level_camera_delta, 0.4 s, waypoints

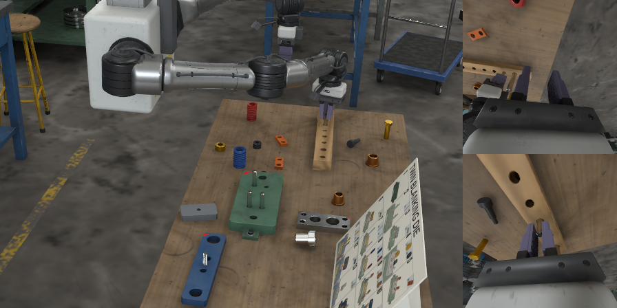R 323 929 1945, 0 100 0, -91 0 41, 11. L 196 795 2096, 0 100 0, 15 0 99, 34. Base. Camera 1003, 1 49 87, 100 -3 0

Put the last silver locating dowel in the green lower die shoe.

R500491500500500500489 L500500500 B500500500
